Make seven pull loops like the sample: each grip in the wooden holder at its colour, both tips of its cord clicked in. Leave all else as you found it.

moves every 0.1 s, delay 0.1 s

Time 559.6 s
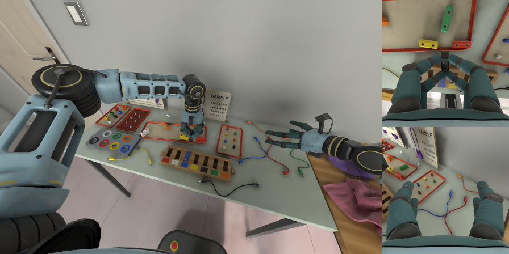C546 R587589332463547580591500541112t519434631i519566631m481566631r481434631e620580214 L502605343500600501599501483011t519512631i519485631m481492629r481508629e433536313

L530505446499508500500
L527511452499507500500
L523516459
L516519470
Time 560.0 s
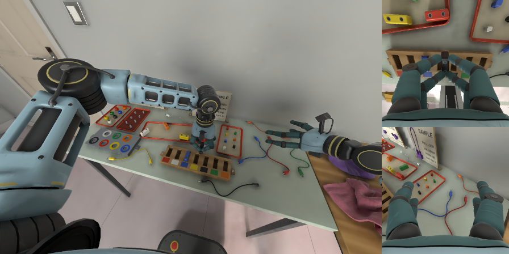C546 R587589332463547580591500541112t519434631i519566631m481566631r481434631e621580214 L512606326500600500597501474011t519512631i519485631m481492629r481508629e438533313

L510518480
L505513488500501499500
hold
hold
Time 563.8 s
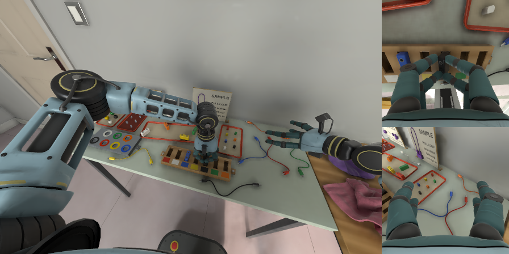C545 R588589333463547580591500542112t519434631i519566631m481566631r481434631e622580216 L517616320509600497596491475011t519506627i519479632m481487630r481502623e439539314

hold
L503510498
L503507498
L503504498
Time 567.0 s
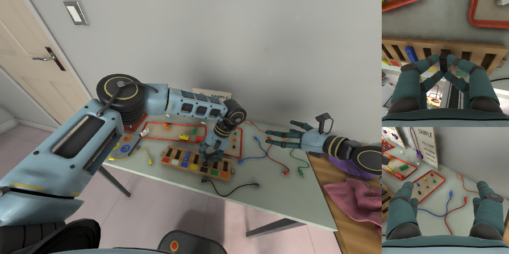C546 R587589332463547580591500541112t519434631i519566631m481566631r481434631e620580214 L517615320473595484593521470011t519509629i519482632m481489630r481505627e460541312

L499509499500500499500
L499508499
L499506500
hold
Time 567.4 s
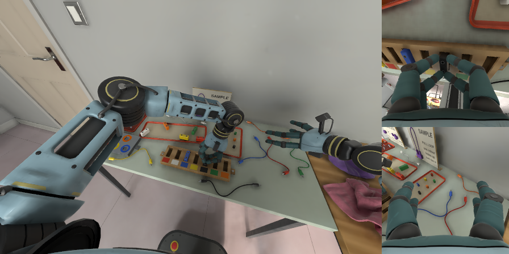C546 R587589332463547580591500541112t519434631i519566631m481566631r481434631e620580214 L517617320474595484593520470011t519509629i519482632m481489630r481505627e460543312

hold
hold
L499502499
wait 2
L500502499t500495498i500511497m500507497r500492496
L501501499t500498499i500504499m500502499r500497499
Lt500501500i500499500m500499500r500501500
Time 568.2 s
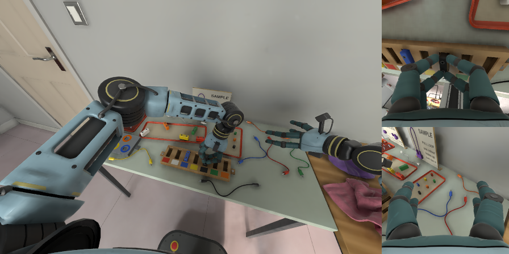C546 R587589332463547580591500541112t519434631i519566631m481566631r481434631e620580214 L517617320475595484593520470011t519508628i519481632m481489630r481504627e460543313

Lt500504500i500497499m500497500r500504500
Lt500506501i500496500m500495500r500506501
Lt500510502i500496499m500492500r500510503
L499499499t500512503i500499499r500511503
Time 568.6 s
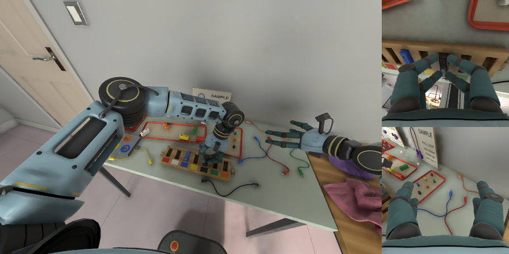C546 R587589332463547580591500541112t519434631i519566631m481566631r481434631e620580214 L518617320475595484593520470016t519510628i519478632m481486631r481507627e460543312

L499497499t500513503i500502499r500510503
L499494499t500513503r500507502
L499491499t500511503
L499492499i500502500
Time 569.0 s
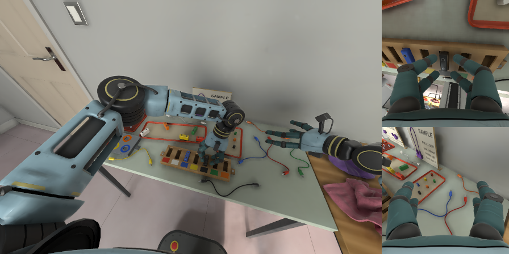C546 R587589332463547580591500541112t519434631i519566631m481566631r481434631e620580214 L518616319475595484593520470030t519524631i519478631m481480631r481519630e460542312

Lt500497500
Lt500494499
Lt500494499
Lr500501500
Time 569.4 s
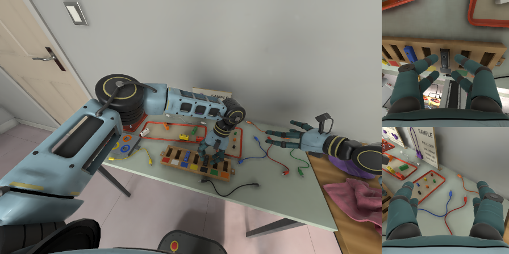C546 R587589332463547580591500541112t519434631i519566631m481566631r481434631e620580214 L517614319475595484593520470028t519524632i519479631m481480631r481519631e459541312

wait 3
L499500500
L499497501500502499500
L499493504499505498500
L499490508499511496500
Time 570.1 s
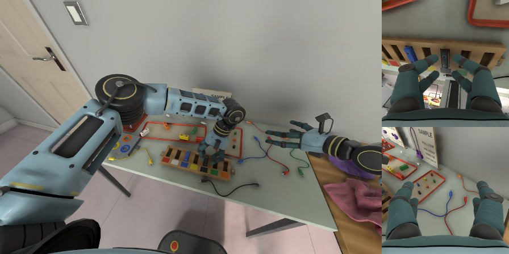C546 R587589332463547580591500541112t519434631i519566631m481566631r481434631e620580214 L517614320475595484593520470025t519521631i519480631m481480631r481520631e459541312

L498490513498517495500
L498492516498521493500
L498494517498522493500
L498496517498522493500
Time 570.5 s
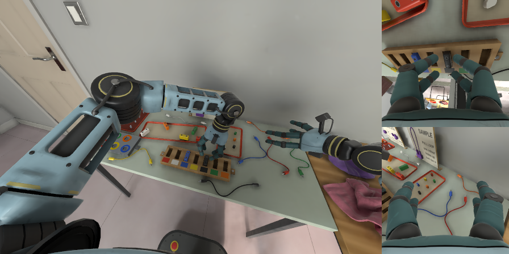C546 R587589332463547580591500541112t519434631i519566631m481566631r481434631e620580214 L517610323477596486588514455025t519521631i519480631m481480631r481520631e457540313

L497497517498522493500
L496499517498523493500
L496499517499523493500
L496499518499523493500
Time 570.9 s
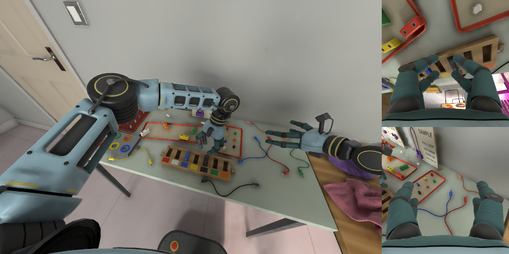C546 R587589332463547580591500541112t519434631i519566631m481566631r481434631e620580214 L517609329482598488575506434025t519521631i519480631m481480631r481520631e455541313

L497499517500522494500
L497500517500522494500
L496500517500523494500
L495500517500523494500e493499501
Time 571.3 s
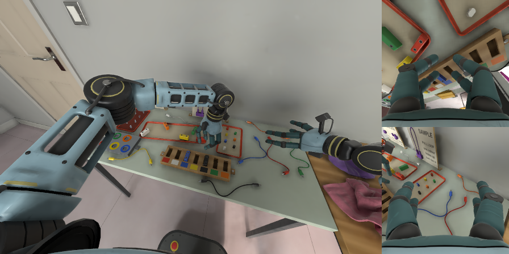C546 R587589332463547580591500541112t519434631i519566631m481566631r481434631e620580214 L516609335487599492555501417025t519521631i519480631m481480631r481520631e453542314

L495499517501523494500
L495500517501523494500
L495500517501523495500
L495501516501523495500
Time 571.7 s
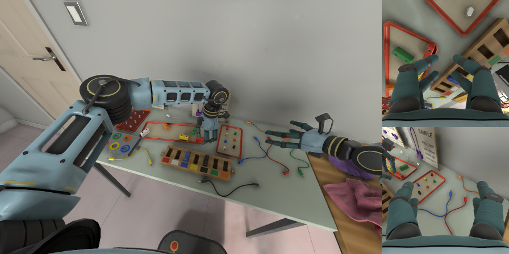C545 R587590333463547580591500542112t519434631i519566631m481566631r481434631e621581216 L515610342492599495532498405025t519521631i519480631m481480631r481520631e450543315

L495501516502523495500
L494502516502523495500
L494503516502522495500
L495504513502519496500
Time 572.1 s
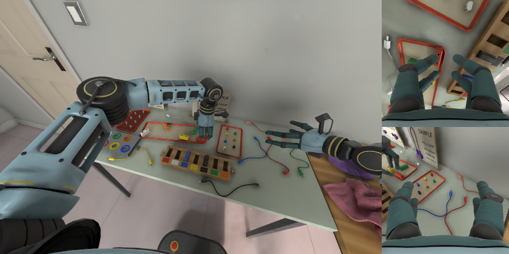C545 R587590333463547580591500542112t519434631i519566631m481566631r481434631e621581216 L513610348496600498506498400025t519521631i519480631m481480631r481520631e448545315

L496503510502515497500
L497502506
L498501503501505499500
hold
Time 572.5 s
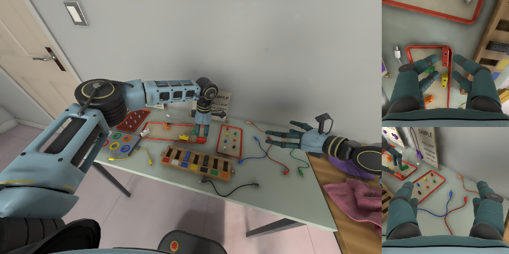C545 R587590333463547580591500542112t519434631i519566631m481566631r481434631e621581216 L512611352500600500487500401025t519521631i519480631m481480631r481520631e446546315

hold
hold
L499509498
L499518498
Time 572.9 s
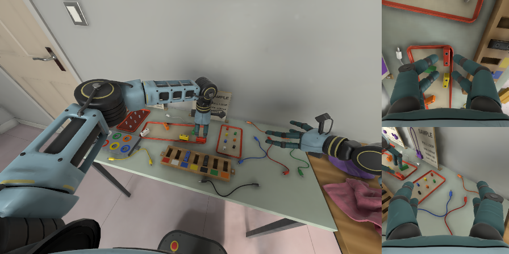C545 R587590333463547580591500542112t519434631i519566631m481566631r481434631e621581216 L512611352500600500486500401025t519521631i519480631m481480631r481520631e446546315

L499525497500501500500
L499527498
L499522498
L499517499
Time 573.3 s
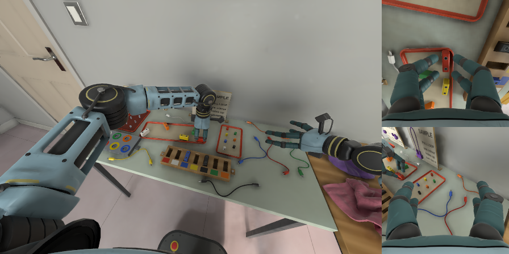C545 R587590333463547580591500542112t519434631i519566631m481566631r481434631e621581216 L512619352500600500485500401025t519521631i519480631m481480631r481520631e446549315

L500510499500500500500
hold
hold
hold
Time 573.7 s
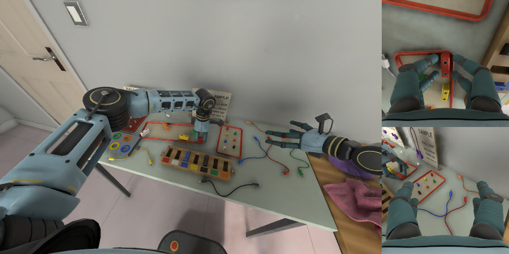C545 R587590333463547580591500542112t519434631i519566631m481566631r481434631e621581216 L512622351500600500485500401025t519521631i519480631m481480631r481520631e446551316

L499500500
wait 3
Lt500494500i500505500m500504501r500496501
hold
Lt500494500i500505500m500504500r500496500
Lt500494500i500505500m500505500r500494500
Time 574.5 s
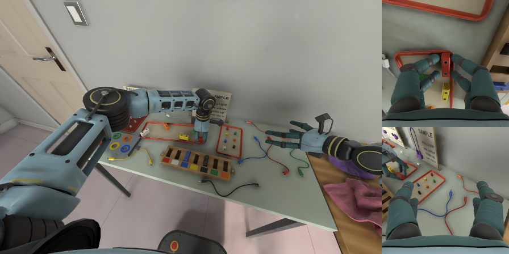C545 R587590333463547580591500542112t519434631i519566631m481566631r481434631e621581216 L512622352500600500485500401021t519518631i519481631m481481631r481519631e446551316

Lt500494500i500505500m500506500r500494500
Lt500499500i500501500
Lt500496498i500505498m500504498r500496498
Lt500492496i500512495m500510495r500490495
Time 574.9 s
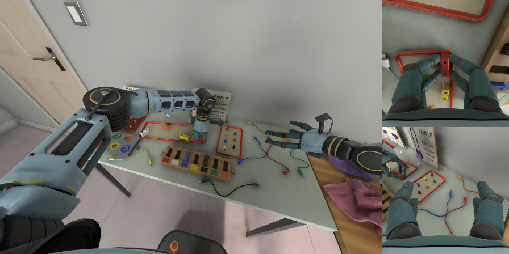C545 R587590333463547580591500542112t519434631i519566631m481566631r481434631e621581216 L512622352500600500485500401013t519513632i519484632m481485632r481515632e446551316

Lt500488494i500518492m500516492r500484492
Lt500489495i500518492m500516493r500484493
L499497499
L499490499
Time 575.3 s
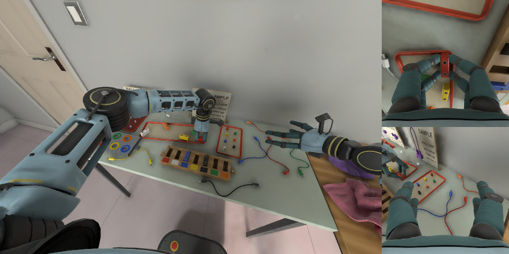C545 R587590333463547580591500542112t519434631i519566631m481566631r481434631e621581216 L512622352500600500485500401011t519512631i519485631m481486631r481513631e446551316

L498480499500497500500m500516493
L497472498500493500500
L495469497500487500500
L492473495500482500500
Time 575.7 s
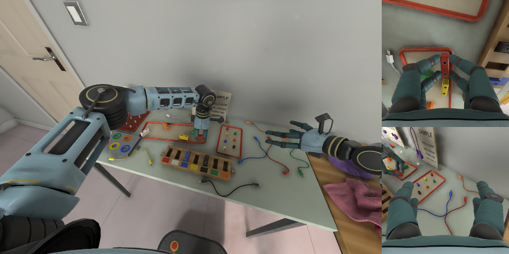C545 R587590333463547580591500542112t519434631i519566631m481566631r481434631e621581216 L512617352500600500488500401011t519512631i519485631m481486631r481513631e445549315

L489479495500478500500
L486485493500476500500
L484489493500476500500
L483493491500476500500e482489497
